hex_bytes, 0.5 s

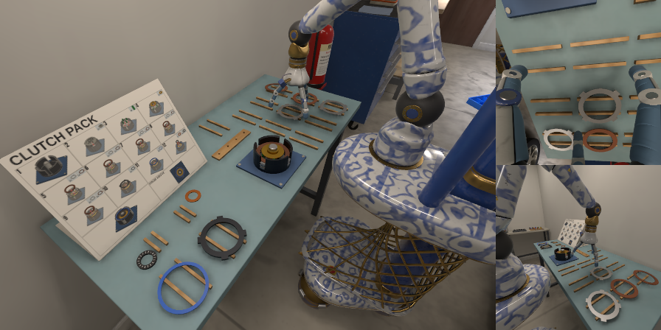R 174 515 863, 3 99 -10, -33 10 94, 142, tips 0 -88 143, 76 44 144, -76 43 143. Base. Camera 604, 0 69 72, 100 0 0

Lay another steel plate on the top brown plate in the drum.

6BF9ED97D80982F9D0000800800800800800800800800800800800800
